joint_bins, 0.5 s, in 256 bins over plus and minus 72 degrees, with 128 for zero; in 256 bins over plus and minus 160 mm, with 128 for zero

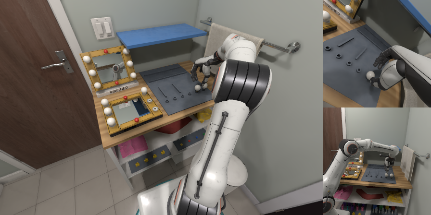R joints 42 24 79 15 68 -85, 623 -347 102, 0 0 -100, 98 19 0, 47, tips 21 32 176, 34 100 178, 9 101 178, -14 57 94, -31 56 85. Torso joints 335. Base. Head -20 45. Camera 18 128 584, 67 -24 -71, -34 -94 0

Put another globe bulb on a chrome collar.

128 130 135 134 119 125 87 128 128 128 128 128 128 128 128 128 128 128 128 128 128 128 128 128 128 128 128 128
